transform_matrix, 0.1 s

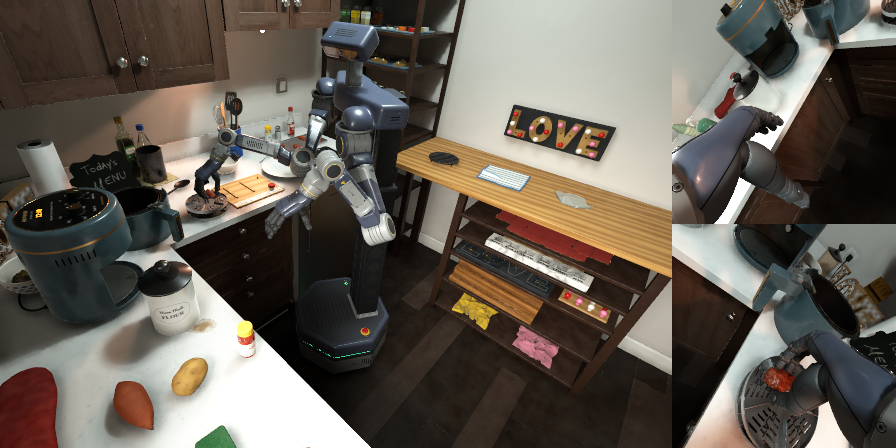R 592 -24 109, 1 1 -100, 89 46 1, 29, tips 14 21 125, 24 64 126, 6 67 125, -10 43 58, -22 42 52. L 332 414 210, 0 0 -100, -100 0 0, 96, tips 15 12 123, 21 -106 124, 4 -106 125, -13 -107 122, -28 -104 102. Base. Camera 439 1274 818, -23 -79 -56, -97 25 5
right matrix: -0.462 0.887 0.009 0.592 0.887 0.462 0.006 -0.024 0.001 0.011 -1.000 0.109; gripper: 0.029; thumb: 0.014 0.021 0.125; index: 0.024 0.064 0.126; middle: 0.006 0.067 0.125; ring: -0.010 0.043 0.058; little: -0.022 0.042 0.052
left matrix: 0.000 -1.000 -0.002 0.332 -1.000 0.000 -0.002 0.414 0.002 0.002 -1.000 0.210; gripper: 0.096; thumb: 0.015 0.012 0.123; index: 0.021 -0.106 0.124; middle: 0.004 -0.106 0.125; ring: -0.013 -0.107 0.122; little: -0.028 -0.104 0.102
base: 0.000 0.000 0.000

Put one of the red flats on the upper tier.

right matrix: -0.455 0.891 0.008 0.592 0.891 0.455 0.005 -0.024 0.001 0.010 -1.000 0.102; gripper: 0.014; thumb: 0.015 0.030 0.123; index: 0.023 0.061 0.125; middle: 0.006 0.062 0.124; ring: -0.010 0.043 0.057
left matrix: 0.000 -1.000 -0.001 0.332 -1.000 0.000 0.000 0.414 0.000 0.001 -1.000 0.210
